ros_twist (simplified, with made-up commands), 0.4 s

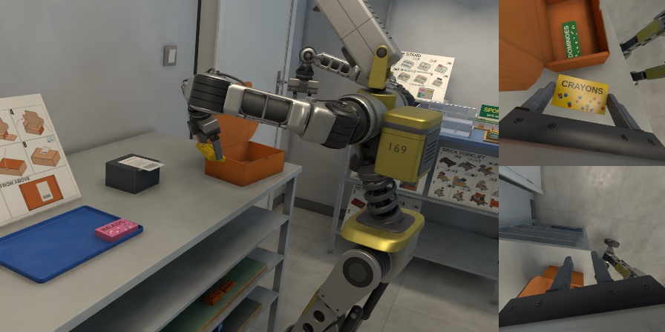R 443 -349 191, 0 0 -100, -88 -48 0, 35. L 472 139 126, -2 -43 -90, -91 38 -16, 94. Base. Camera -392 1252 540, 52 -80 -31, -82 -57 10

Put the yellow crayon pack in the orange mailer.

right_twist: {linear: {x: 0.000, y: 0.000, z: 0.000}, angular: {x: 0.00, y: 0.00, z: 0.00}}
right_gripper: {position: 0.035}
left_twist: {linear: {x: 0.005, y: -0.271, z: -0.009}, angular: {x: -0.31, y: 0.42, z: 0.74}}
left_gripper: {position: 0.082}
cmd_vel: {linear: {x: 0.000, y: 0.000}, angular: {z: 0.000}}
